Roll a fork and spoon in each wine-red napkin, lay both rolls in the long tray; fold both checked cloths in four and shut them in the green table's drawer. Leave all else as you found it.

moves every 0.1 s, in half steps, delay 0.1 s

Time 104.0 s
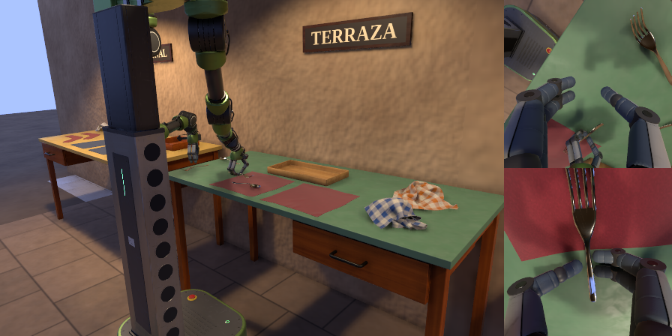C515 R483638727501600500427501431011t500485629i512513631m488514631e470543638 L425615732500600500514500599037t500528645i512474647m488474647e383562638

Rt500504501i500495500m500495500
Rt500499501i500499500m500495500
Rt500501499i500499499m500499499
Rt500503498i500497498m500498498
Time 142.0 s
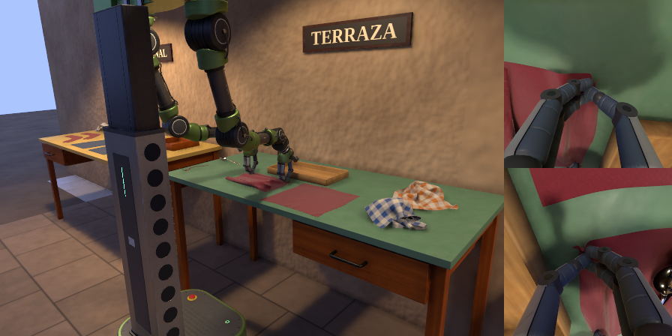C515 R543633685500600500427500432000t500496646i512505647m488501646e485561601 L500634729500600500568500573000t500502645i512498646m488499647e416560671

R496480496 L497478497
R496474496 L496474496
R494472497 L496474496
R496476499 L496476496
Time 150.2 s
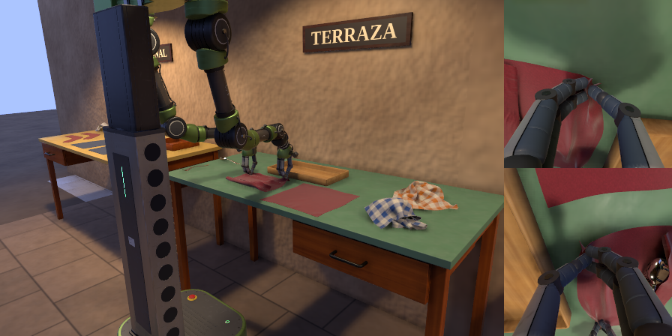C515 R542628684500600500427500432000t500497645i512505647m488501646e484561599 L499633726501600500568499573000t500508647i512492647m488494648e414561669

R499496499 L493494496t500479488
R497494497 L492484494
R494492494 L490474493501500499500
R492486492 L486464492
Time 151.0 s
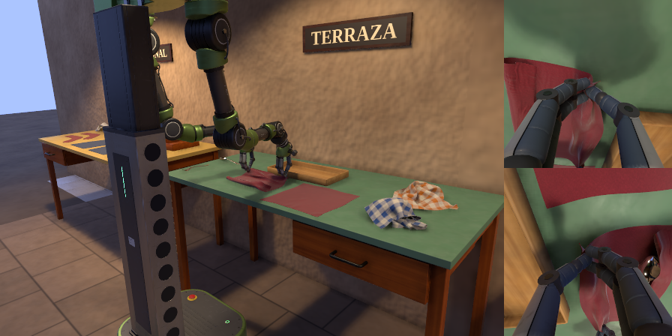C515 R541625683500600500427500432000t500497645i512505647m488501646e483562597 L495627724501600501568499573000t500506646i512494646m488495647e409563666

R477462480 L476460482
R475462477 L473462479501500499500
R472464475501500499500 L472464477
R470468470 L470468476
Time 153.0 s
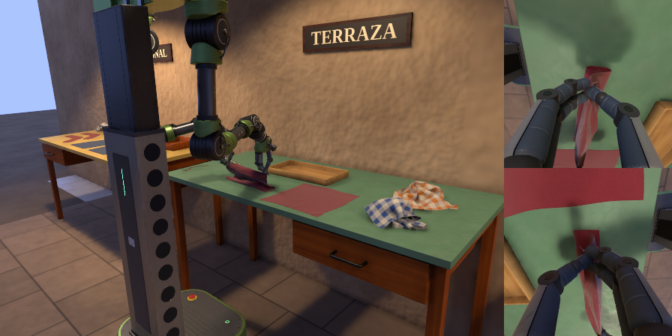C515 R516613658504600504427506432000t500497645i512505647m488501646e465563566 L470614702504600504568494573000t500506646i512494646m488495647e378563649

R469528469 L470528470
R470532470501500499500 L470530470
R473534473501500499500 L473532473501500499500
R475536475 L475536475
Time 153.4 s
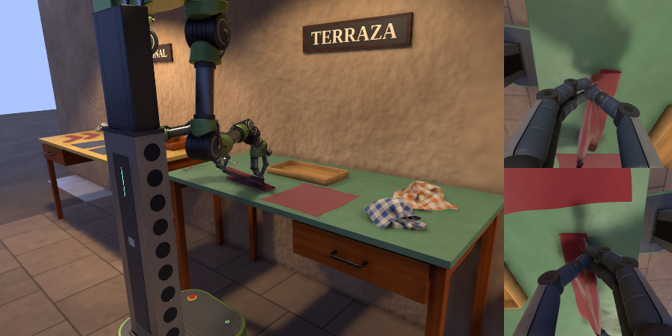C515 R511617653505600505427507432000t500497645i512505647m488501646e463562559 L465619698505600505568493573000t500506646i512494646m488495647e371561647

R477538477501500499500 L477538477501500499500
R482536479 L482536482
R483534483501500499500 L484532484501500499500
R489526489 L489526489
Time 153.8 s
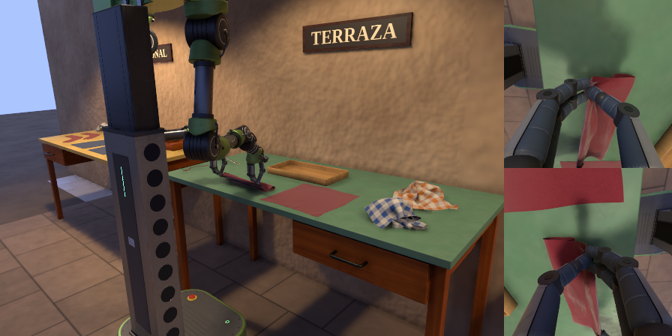C515 R507624650506600505427508432000t500497645i512505647m488501646e462561554 L461625694506600506568492573000t500506646i512494646m488495647e367560646

R492520492 L492520492
hold
hold
hold
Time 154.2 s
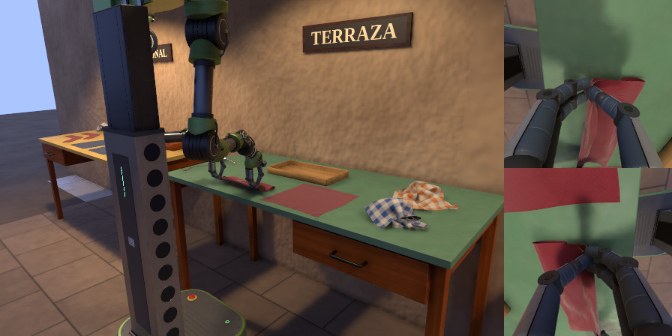C515 R506627648506600506427508432000t500497645i512505647m488501646e462560552 L460628692506600506568492573000t500506646i512494646m488495647e365560646

hold
R500504500 L499504499
R500508500 L499508499
R500516500 L499514499
R499520501 L499516499
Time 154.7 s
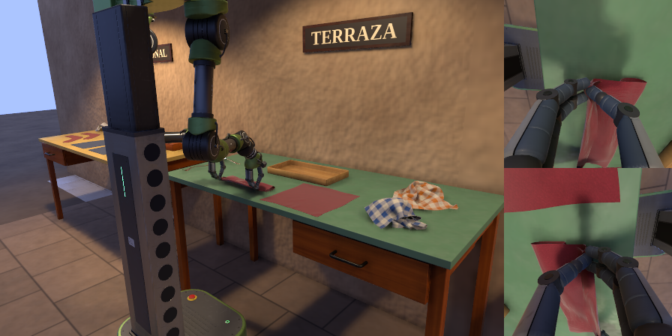C515 R506628648506600506427508432000t500497645i512505647m488501646e462561553 L460629692506600506568492573000t500506646i512494646m488495647e365560646

R499520501 L499516499
R499518501 L497514497
L499510499
L499504499
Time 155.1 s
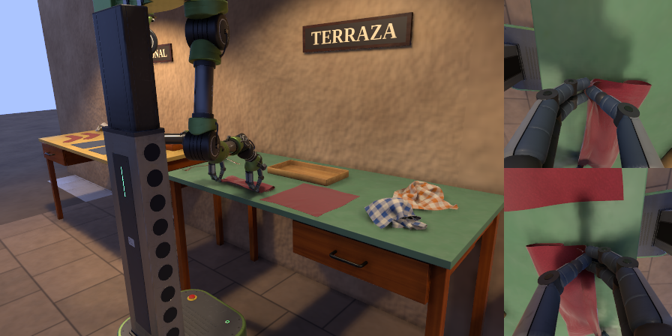C515 R506631649506600506427508432000t500497645i512505647m488501646e463561553 L459632692506600506568492573000t500506646i512494646m488495647e365560646

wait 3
Rt500515491i500487493m500490494 Lt500482490i500512494m500515493
Rt500502497i500498497m500501498 Lt500495495i500502497m500503496
Rt500487500i500510499m500514500 Lt500510499i500490500m500490499
Rt500482501i500514500m500515501 Lt500515500i500486501m500486500
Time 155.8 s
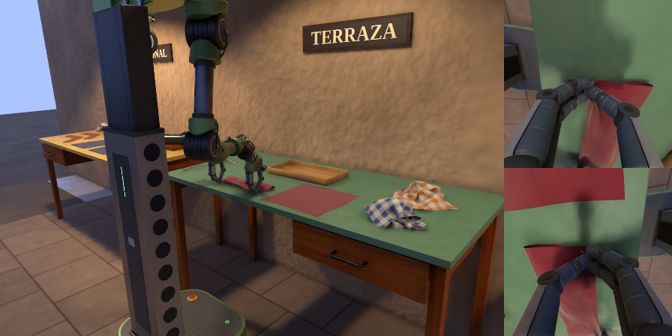C515 R506632649506600506427508432000t500497644i512505646m488502646e463561553 L459632692506600506568492573000t500506645i512494646m488495647e365560646

Rt500483502i500514501m500516502 Lt500516501i500486501m500484501
Rt500491501i500508501 Lt500509501i500492501m500491501
Rt500497500 Lt500503500i500497500m500497500
hold
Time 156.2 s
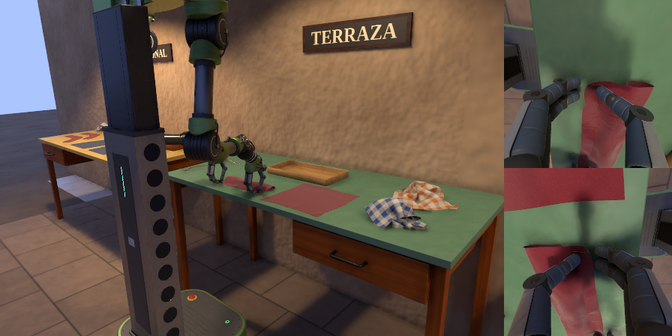C515 R506632649506600506427508432022t500479646i512519646m488518647e463561553 L459632692506600506568492573024t500521645i512480647m488480647e365560646

Lt500499500
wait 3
R499494499t500492500i500509500m500508500 L499494499t500509500i500492500m500492500
R497488497t500483500i500517500m500517500 L497488497t500517500i500483500m500483500
R496480496499500501500t500480500i500521500m500521500 L496478496499500501500t500521500i500479500m500479500
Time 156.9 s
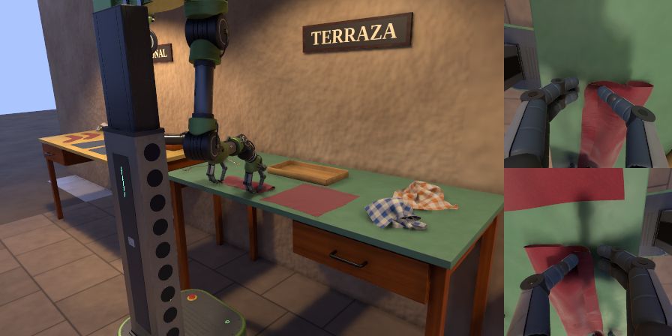C515 R506632649506600506427508432032t500475645i512524647m488524647e463561553 L459632692506600506568492573032t500525646i512476647m488476647e365560646

R494472494497500503500t500485500 L496470493497500503500
R494462500496500504500 L500462494496500504500
R496456507496500504500t500497500 L506456497496500504500
R499456518494498506500 L514456503494500506500i500499500
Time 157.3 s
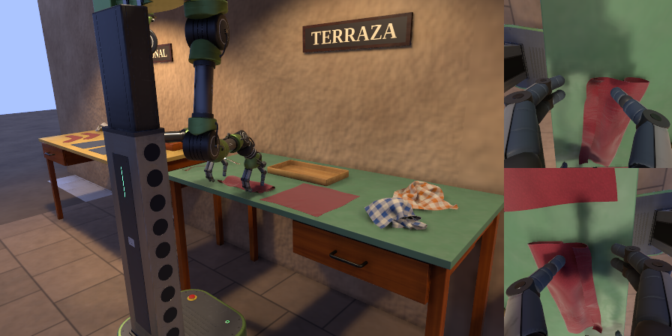C515 R505627648505600504427506432067t500457646i512541647m488542647e462561553 L459627691504600505568494573067t500543645i512458647m488458647e365560646

R503458528494498506500 L524458507494500506500
R504462538494498506500 L533462513494500506500
R507466544496498504500 L538466516
R506474548 L542472517497500503500
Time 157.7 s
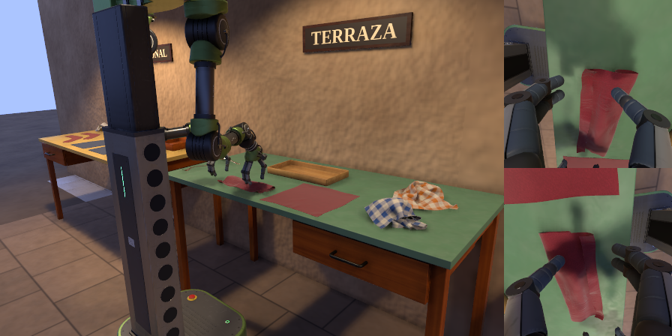C515 R505620653502600501427502431068t500457646i512542647m488542647e464562557 L463621693502600502568498573068t500543645i512458647m488458647e369561647

R506480551497498503500 L544480516497502503500
R506488554499498501500 L544488516
R504492555 L545494517
R504496552500498500500 L541496516
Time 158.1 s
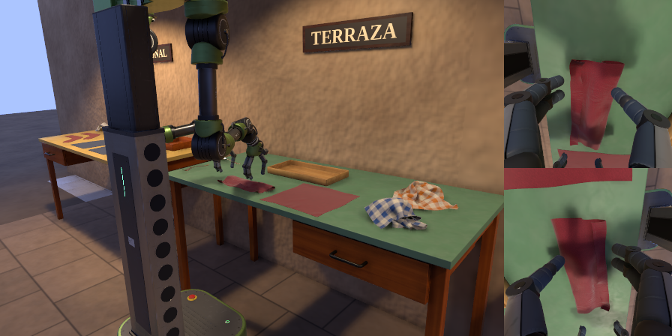C515 R507617661500600500428500430068t500457646i512542647m488542647e467564566 L470617695500600500569500572068t500543645i512458647m488458647e377563650

R503498545 L537498514500502500500
R501498535500498500500 L527498510
R501498524 L520498506
hold
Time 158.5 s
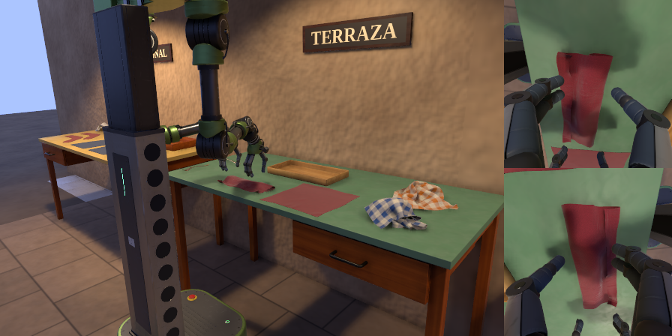C515 R507617669500600500429500430068t500457646i512542647m488542647e469564573 L476617698500600500570500572068t500543645i512458647m488458647e383564653

hold
hold
hold
R499508501 L501508501
R499518504 L503518503
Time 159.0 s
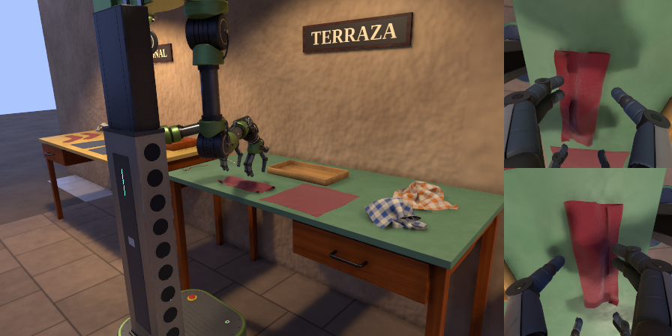C515 R507617670500600500429500430068t500457646i512542647m488542647e470564575 L477617698500600500570500572068t500543645i512458647m488458647e385564653

R501534507 L507534504
R500544508 L510542504
R501546507 L508546503
R500544506 L507544501
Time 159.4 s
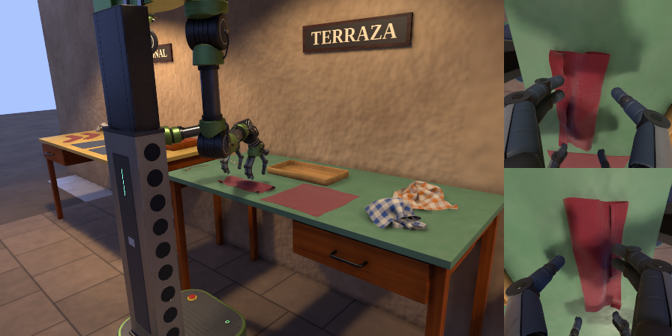C515 R508622671500600500429500430068t500457646i512542647m488542647e470564576 L478622699500600500570500572068t500543645i512458647m488458647e386564653

R500538503 L504538501
R500532500 L501532501
R500528500 L500530500
R499526499 L499528499
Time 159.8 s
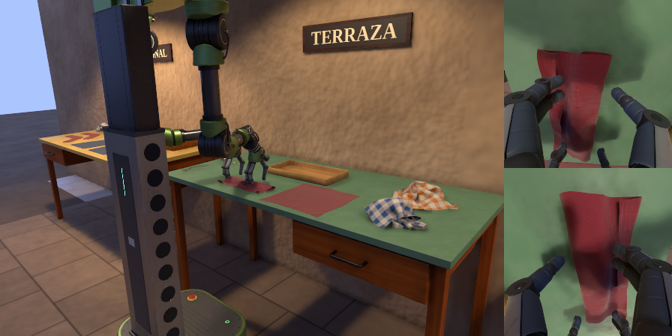C515 R508628672500600500429500430068t500457646i512542647m488542647e471564577 L479628699500600500570500572068t500543645i512458647m488458647e387564654

R499522499 L499524499
R499518499 L499518499
L499510499
hold
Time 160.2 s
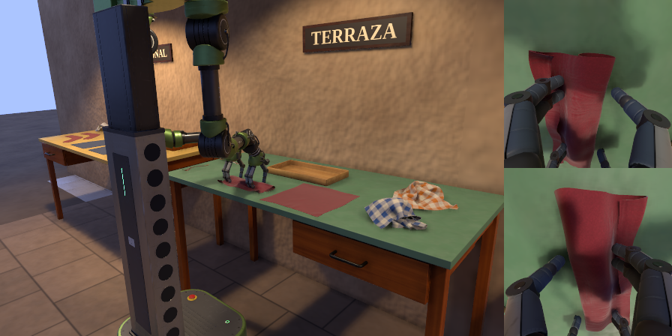C515 R508632672500600500429500430068t500457646i512542647m488542647e471564578 L479633699500600500570500572068t500543645i512458647m488458647e388564654

hold
hold
Rt500504500i500496500m500496500 L497500497t500496500i500504500m500504500
R497500497t500505500i500495500m500495500 Lt500495500i500505500m500505500
Rt500505500i500495500 L496500496t500495500i500505500m500505500
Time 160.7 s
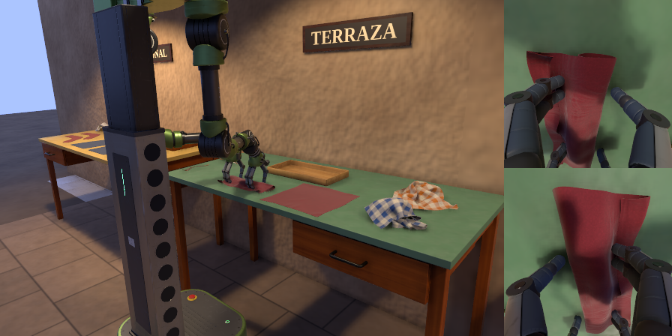C515 R508633672500600500429500430065t500459646i512541647m488541647e471564578 L479633699500600500570500572065t500542645i512459647m488459647e388564654

R496498496t500505500i500495500m500495500 L496498496t500495500i500505500m500505500
R496498496t500505500i500495500m500495500 L494498494t500495500i500505500m500505500
Rt500505500i500495500m500495500 Lt500495500i500505500m500505500
R496500496t500505500i500495500m500495500 L496498496t500495500i500505500m500505500
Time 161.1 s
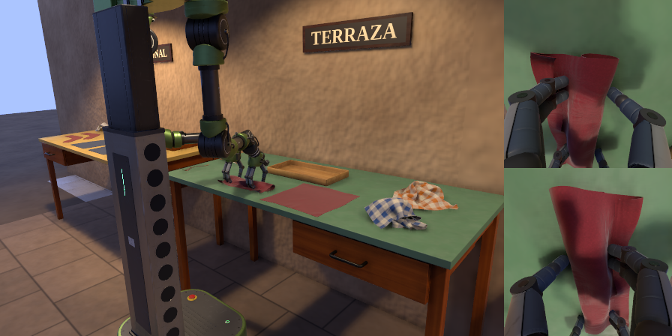C515 R507633671500600500429500430054t500464646i512535647m488536647e471564577 L478633699500600500570500572053t500535646i512465647m488465647e387564654

Rt500505500i500495500m500495500 L497498494t500495500i500505500m500505500
Rt500505500i500495500m500494500 L497500494t500495500i500505500m500505500
Rt500506500i500495500m500494500 L494500494t500495500i500506500m500505500
Ri500495500 Lt500495500i500506500m500505500
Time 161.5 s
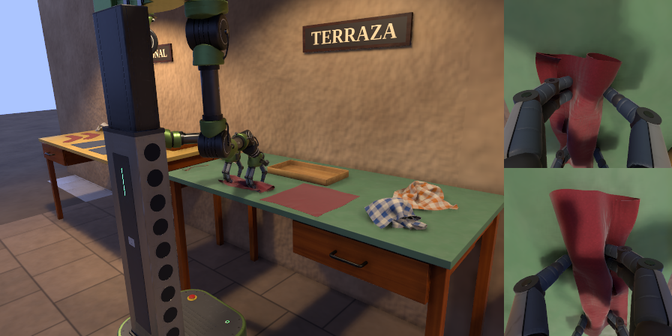C515 R507633671500600500429500430045t500468646i512530647m488532647e470564577 L478633698500600500570500572042t500530646i512471647m488471647e387564654

Rt500506500i500495500m500498500 L496498496t500495500i500506500m500505500
Rt500501499i500495500m500498499 L496498496t500495500i500506500m500505500
R499500499i500494500 L496498496t500495500i500506500m500505500
Ri500494500 L494500494t500495500i500506500m500505500
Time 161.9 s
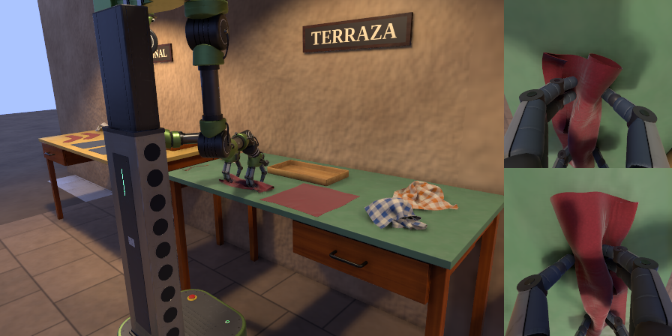C515 R507633671500600500429500430039t500471646i512524647m488531647e470564577 L477633698500600500570500572030t500524646i512478647m488476647e386564654

Ri500494500 Lt500495500i500506500m500505500
Ri500494500 L494500494t500494500i500506500m500505500
Ri500494499 Lt500494500i500506500m500506500
Ri500494499 L494500494t500494500i500506500m500506500
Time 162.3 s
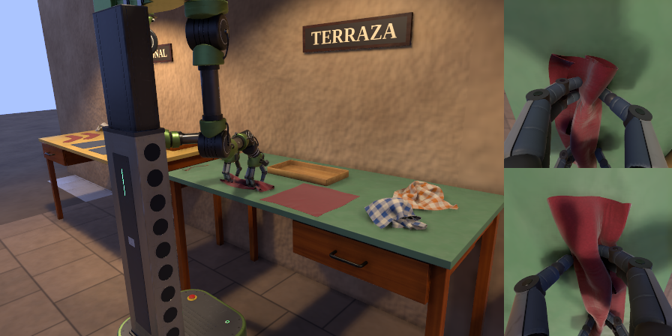C515 R507633671500600500429500430037t500470645i512518647m488530647e470564577 L477633697500600500570500572019t500519646i512484647m488482647e385564653

Ri500494499 Lt500494500i500506500m500506500
Ri500494500 Lt500494499i500506499m500506499
Ri500495500 Lt500493499i500506499m500506499
Ri500494500 L499500499t500493499i500506499m500506499
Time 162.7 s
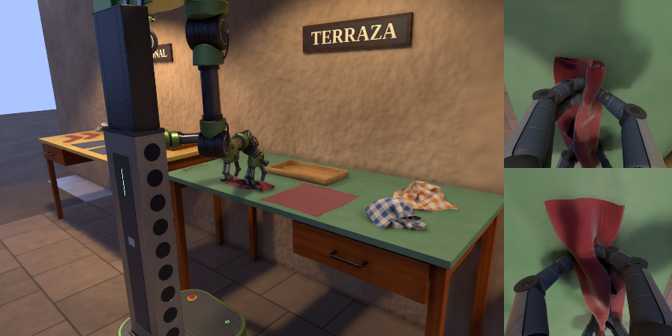C515 R507633671500600500429500430035t500470645i512514647m488530647e470564577 L476633696500600500570500572007t500513646i512490647m488487647e385564653

Ri500493499 Lt500496500i500506500
Ri500493499 Lt500499499i500504499m500506500
Ri500493499 Li500502499
Ri500493499 Lm500507499
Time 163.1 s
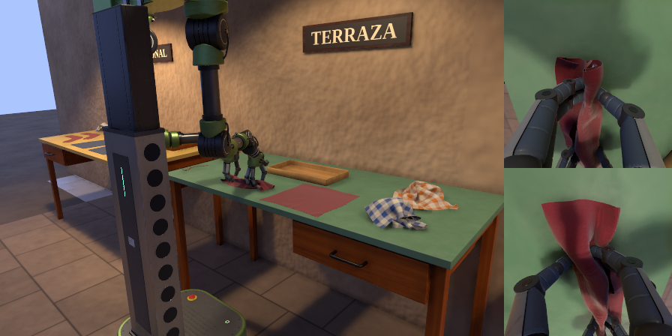C515 R507633671500600500429500430033t500469645i512509647m488530647e470564577 L476633696500600500570500572005t500513647i512491648m488490647e385564653

Ri500493499 Lm500507499
Ri500493499 Lm500507499
Rt500503500i500497499m500498500 Lt500498499i500503499m500503499
Rt500507499i500495497m500494499 Lt500494498i500506498m500505498
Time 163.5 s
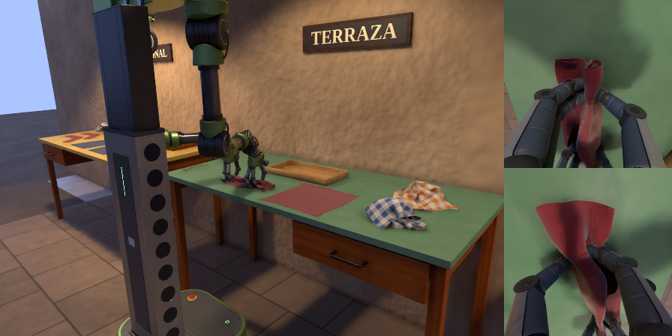C515 R507633671500600500429500430031t500469645i512504648m488530646e470564577 L476633696500600500570500572004t500514646i512491648m488493648e385564653

Rt500512497i500492495m500491498 Lt500492497i500507497m500506497
Rt500512497i500491495m500492498
Ri500491497m500494499
Rt500509498
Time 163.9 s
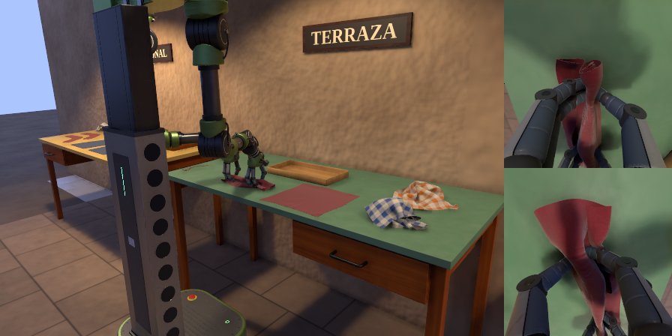C515 R507633671500600500429500430020t500475644i512502646m488522645e470564577 L476633697500600500570500572003t500513646i512492647m488493648e385564653

Ri500491497m500497500
Rt500509498i500490496
R499496499m500498500 L499498499
R499494499t500509498 L499496499
